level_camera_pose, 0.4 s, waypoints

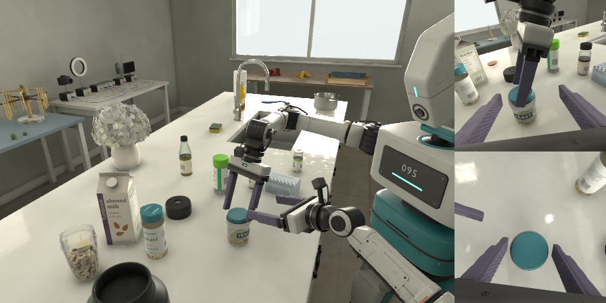R 25 566 802, -24 94 -26, -73 0 68, 82. L 107 519 755, -60 34 73, 77 0 64, 106. Base. Camera 686, -1 41 91, 100 1 0
R506642451476594474427500568082 L527630439440534573577500564106 B500500500

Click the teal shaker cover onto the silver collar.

R507639451476594474427500568098
